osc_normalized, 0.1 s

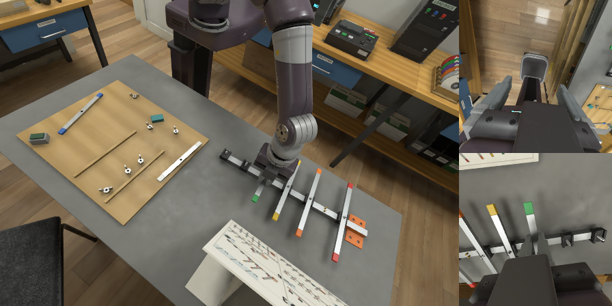R 477 -453 61, 1 1 -100, -100 -9 -1, 13. L 350 25 321, 0 0 -100, 0 -100 0, 94. Base. Camera 479 -797 593, -20 54 -81, 82 55 16

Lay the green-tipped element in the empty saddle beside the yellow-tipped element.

[0.001, -0.002, -0.013, 0.000, 0.000, 0.000, 1.00, 0.000, 0.000, 0.000, 0.000, 0.000, 0.000, -1.00, 0.000, 0.000, 0.000]
